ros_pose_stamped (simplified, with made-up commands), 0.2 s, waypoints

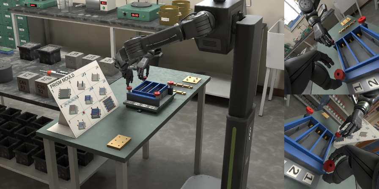R 524 -91 918, 0 -2 -100, 15 99 -2, 38, tips 13 14 105, 20 64 105, 6 64 105, -8 33 55, -18 33 50. L 525 91 945, 0 0 -100, -24 97 0, 42, tips 15 -12 104, 19 -67 105, 4 -67 105, -8 -33 53, -18 -33 48. Base. Camera -555 1891 1815, 44 -80 -41, -88 -48 -1
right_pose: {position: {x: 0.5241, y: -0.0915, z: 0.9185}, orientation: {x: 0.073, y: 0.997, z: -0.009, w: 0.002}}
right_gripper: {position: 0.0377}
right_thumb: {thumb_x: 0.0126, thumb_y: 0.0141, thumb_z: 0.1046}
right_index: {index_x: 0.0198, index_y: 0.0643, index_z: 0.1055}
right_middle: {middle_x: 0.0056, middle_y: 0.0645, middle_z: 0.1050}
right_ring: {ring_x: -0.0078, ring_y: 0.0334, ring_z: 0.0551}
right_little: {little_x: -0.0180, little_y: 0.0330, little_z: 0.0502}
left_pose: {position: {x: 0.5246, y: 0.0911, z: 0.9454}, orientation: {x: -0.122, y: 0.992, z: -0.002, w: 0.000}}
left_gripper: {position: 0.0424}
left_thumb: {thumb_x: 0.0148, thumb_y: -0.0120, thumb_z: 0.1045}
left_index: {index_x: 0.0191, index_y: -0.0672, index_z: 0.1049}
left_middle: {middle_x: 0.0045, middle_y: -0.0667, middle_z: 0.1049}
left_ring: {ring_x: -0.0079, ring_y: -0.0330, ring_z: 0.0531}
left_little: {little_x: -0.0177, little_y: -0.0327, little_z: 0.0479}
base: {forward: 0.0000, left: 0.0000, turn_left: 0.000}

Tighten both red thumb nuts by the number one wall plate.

right_pose: {position: {x: 0.5243, y: -0.0886, z: 0.9196}, orientation: {x: 0.019, y: 1.000, z: 0.002, w: 0.001}}
right_gripper: {position: 0.0286}
right_thumb: {thumb_x: 0.0126, thumb_y: 0.0192, thumb_z: 0.1046}
right_index: {index_x: 0.0198, index_y: 0.0593, index_z: 0.1055}
right_middle: {middle_x: 0.0056, middle_y: 0.0595, middle_z: 0.1050}
right_ring: {ring_x: -0.0078, ring_y: 0.0334, ring_z: 0.0552}
right_little: {little_x: -0.0179, little_y: 0.0330, little_z: 0.0503}
left_pose: {position: {x: 0.5245, y: 0.0919, z: 0.9454}, orientation: {x: -0.122, y: 0.992, z: -0.002, w: 0.000}}
left_gripper: {position: 0.0422}
left_thumb: {thumb_x: 0.0132, thumb_y: -0.0115, thumb_z: 0.1045}
left_index: {index_x: 0.0195, index_y: -0.0666, index_z: 0.1049}
left_middle: {middle_x: 0.0047, middle_y: -0.0663, middle_z: 0.1050}
left_ring: {ring_x: -0.0079, ring_y: -0.0331, ring_z: 0.0544}
left_little: {little_x: -0.0176, little_y: -0.0326, little_z: 0.0495}
base: {forward: 0.0000, left: -0.0001, turn_left: 0.000}
